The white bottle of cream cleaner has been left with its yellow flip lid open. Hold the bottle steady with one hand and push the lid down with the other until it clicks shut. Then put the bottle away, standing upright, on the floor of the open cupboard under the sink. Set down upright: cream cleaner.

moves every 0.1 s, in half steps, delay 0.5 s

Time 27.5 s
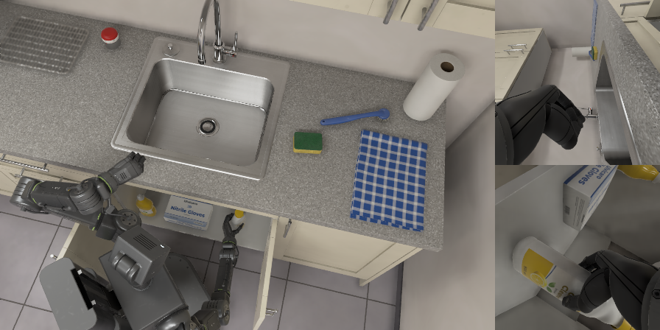C565 R503970400565529571426503567040t513513604i518565605m504565605r490565602l477564592e485916292 L427787388508555583408537485000t518463568i515460604m505463562r491466555l481467550e341808366

R502508499
R499510498r500495499l501497500
R500510500
R499512498e504492517
R500512500e503490519
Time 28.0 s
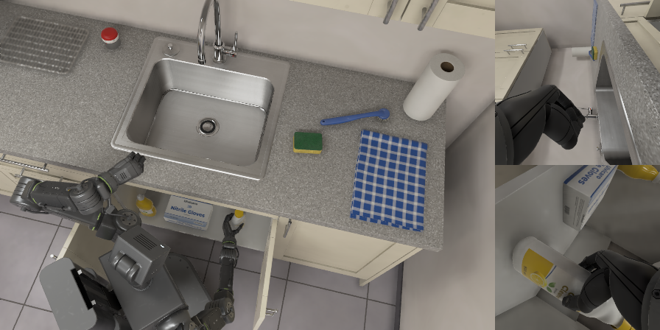C565 R503970401565529571426503567040t513513604i518565605m504565605r490565602l477564592e488914293 L427787388508555583408537485000t518463568i515460604m505463562r491466555l481467550e341808366

R499512498
R499514498
R501496497
hold
hold
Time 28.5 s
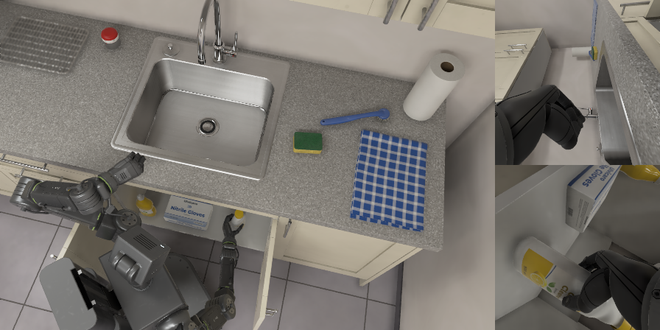C565 R503973400565529571426503567040t513513604i518565605m504565605r490565602l478564592e489913296 L427787388508555583408537485000t518463568i515460604m505463562r491466555l481467550e341808366

hold
hold
R500496500
R500498500t500523495i499488498m500494499r500497499l500498500
Rt500505500i500497500m500499500r500499500l500499500
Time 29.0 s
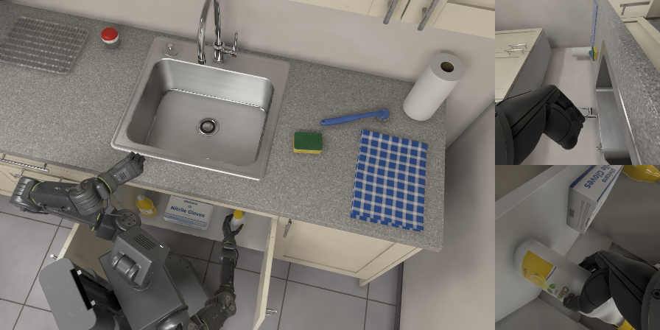C565 R503974400565529571426503567040t512513604i518565605m504565605r490565602l477564592e489913296 L427787388508555583408537485000t518463568i515460604m505463562r491466555l481467550e341808367

R500498500t500499500i500501500m500501500r500501500l500501500
Rt499499500i500502500m500502500r500502500l500502500
Rt499499500i500502500m500502500r500503500l500503500
Rt499499500i500502500m500503500r500503500l500503500
Rt499493499i500506500m500506500r500506500l500507500
Rt500493499i500507500m500507500r500507500l500508500
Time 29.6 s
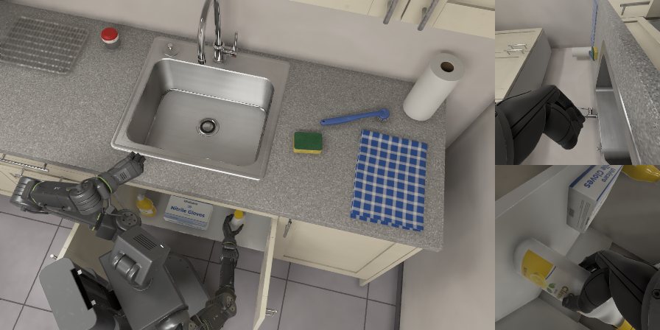C565 R503973400565529571426503567042t513511605i518565605m504565605r490565602l477564592e489913296 L427787388508555583408537485000t518463568i515460604m505463562r491466555l481467550e341808366

Rt500496500i500504500m500504500r500505500
hold
Rt500497500i500504500m500504500r500504500l499504499
R496498493t500492500i500510500m500509500r500509500l499508497
R489498488t500487499i500513499m500514500r500511500l499511495
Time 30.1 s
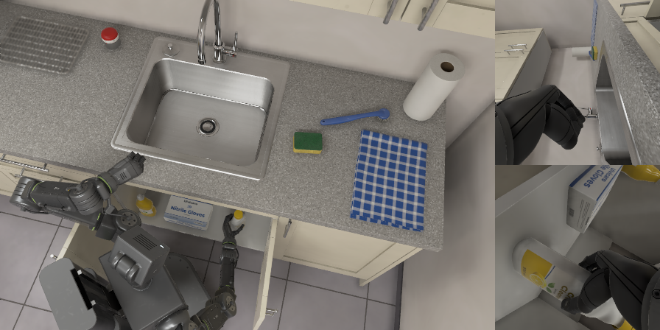C565 R503973400565529571426503567052t512506604i518571606m504571605r490571602l477571592e489912296 L427787388508555583408537485000t518463568i515460604m505463562r491466555l481467550e341808367

R480496477t500489499i500510499m500512500r500512500
R470496467i500506499l500505497
R461494456
R455492448
R452488440
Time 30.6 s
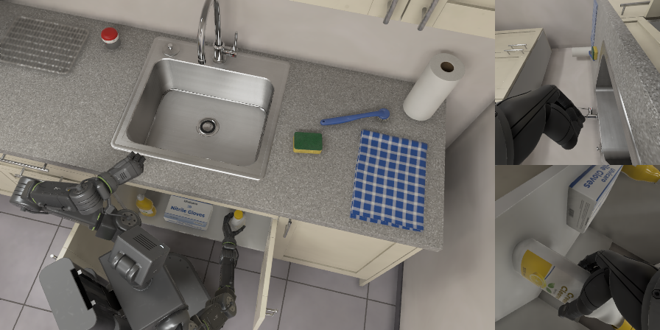C565 R503973400565529571426503567075t512496604i518584605m504583606r490583602l477583588e489913295 L427787388508555583408537485000t518463568i515460604m505463562r491466555l481467550e341808367

R453484430
R455476419
R460468413
R466464414
R473466421
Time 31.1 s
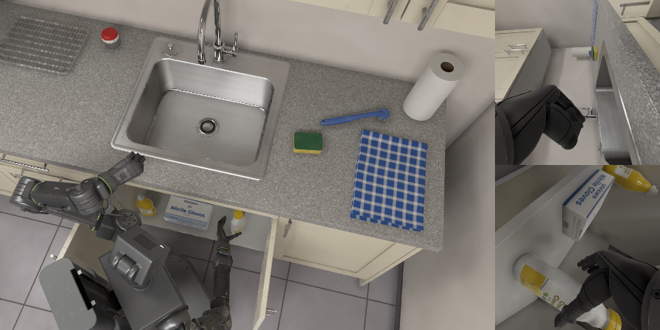C565 R495972391565529571426503567081t512489603i518588605m504590606r490591602l477586587e483919281 L427787388508555583408537485000t518463568i515460604m505463562r491466555l481467550e341808367

R481474440
R486482459
hold
hold
R501498497
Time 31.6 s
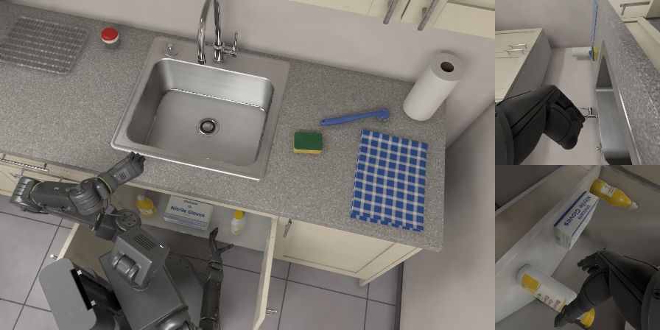C565 R487967375564529571426503567081t512489603i518588605m504590605r490591602l477586587e472924261 L427787388508555583408537485000t518463568i515460604m505463562r491466555l481467550e341808367

hold
hold
hold
hold
hold
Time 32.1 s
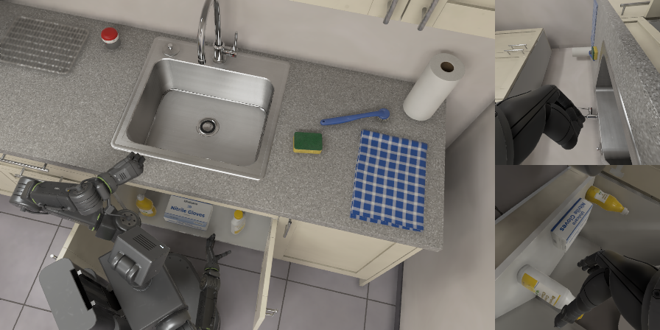C565 R485964370565529571426503567081t512489603i518588605m504590606r490591602l477586587e470923255 L427787388508555583408537485000t518463568i515460604m505463562r491466555l481467550e341808367

R501500502
hold
hold
hold
hold
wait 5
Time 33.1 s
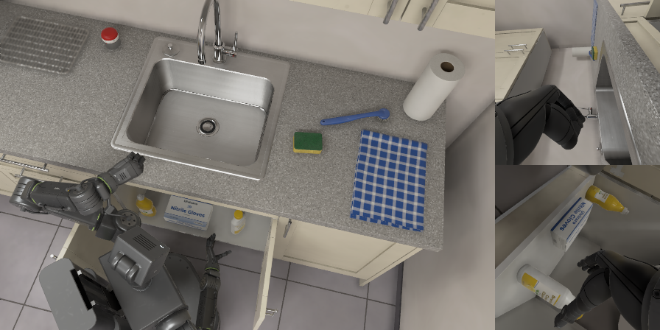C565 R486965370565529571426503567081t512489603i518588605m504590606r490591602l477586587e470923255 L427787388508555583408537485000t518463568i515460604m505463562r491466555l481467550e341808367

hold
hold
hold
hold
hold
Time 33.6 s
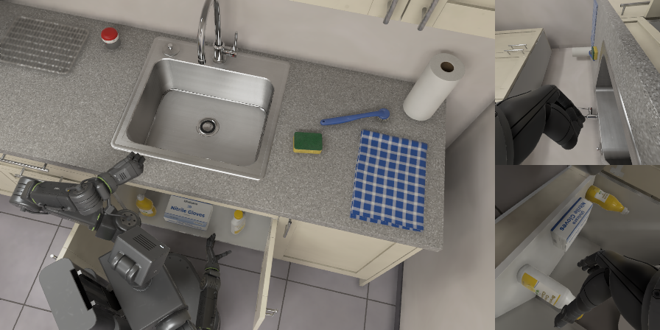C565 R486965370565529571426503567081t512489603i518588605m504590605r490591602l477586587e470923255 L427787388508555583408537485000t518463568i515460604m505463562r491466555l481467550e341808367

done
